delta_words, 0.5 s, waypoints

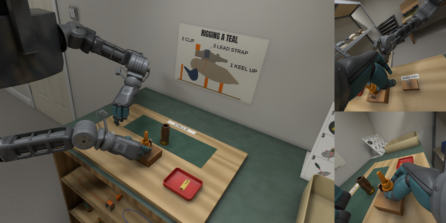R -49 544 646, 48 58 66, 81 0 -59, 14, tips 15 27 124, 15 67 125, 6 45 62, -10 43 56. L -150 481 714, -9 99 -13, 25 15 96, 10, tips 15 -29 124, 15 -64 125, 6 -43 74, -10 -40 66. Camera 614, 3 51 86, 100 -7 0

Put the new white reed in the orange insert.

R left 2 down 7 tipleft 1 close 14t501534486i506470488m500500500r500500500 L left 26 down 45 away 9 cw 7 open 1t500501500i500499500m500500500r500500500
